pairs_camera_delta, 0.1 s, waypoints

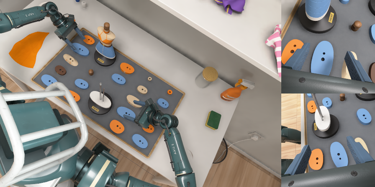R -44 75 958, -76 -19 62, 52 -75 41, 75. L -339 -279 1121, 48 61 63, -46 79 -41, 74. Base. Camera 1074, 18 -36 -92

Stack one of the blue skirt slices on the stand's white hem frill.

R: position x=+0 y=+0 z=+0 rotation rx=-0.1 ry=-0.1 rz=+0.4 | L: position x=-2 y=-3 z=+8 rotation rx=+0.1 ry=-0.1 rz=+0.4 | base forward=+0 left=+0 turn_left=+0.0
